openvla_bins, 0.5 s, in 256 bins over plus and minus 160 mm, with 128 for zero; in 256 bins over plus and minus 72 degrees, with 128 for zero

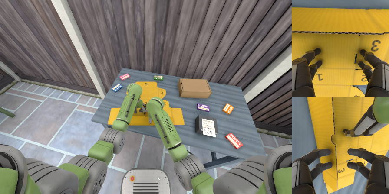R 49 129 812, 0 33 94, 1 -94 33, 37, tips 18 -29 130, 18 24 129, -18 24 129, -18 -28 130. L -67 112 879, 1 61 79, -100 0 1, 100, tips 18 58 146, 18 -58 147, -18 -59 146, -18 59 146. Base. Head 0 52. Camera 1557, 0 -62 -79

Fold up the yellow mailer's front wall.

128 136 117 128 128 128 90 128 125 129 128 133 130 128 133 130 128 124 129 128 124 126 128 128 128 208 128 128 128 128 128 128 128 128 128 128 127 128 128 128 128 128 128
